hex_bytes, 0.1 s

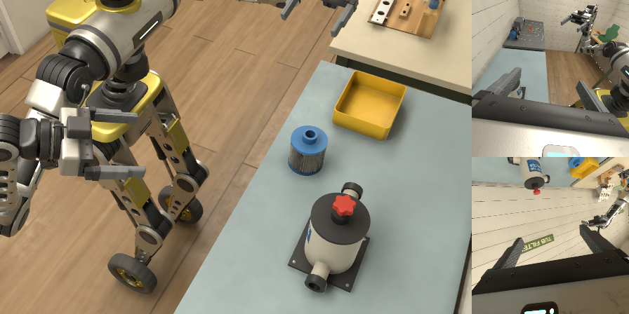R -176 655 546, 91 34 22, -22 -3 97, 110. L 157 639 871, -52 33 -78, -82 7 57, 110. Base. Camera 1114, 0 78 62, 100 0 0

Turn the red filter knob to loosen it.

800800800800800800000800800800800800800000948801842
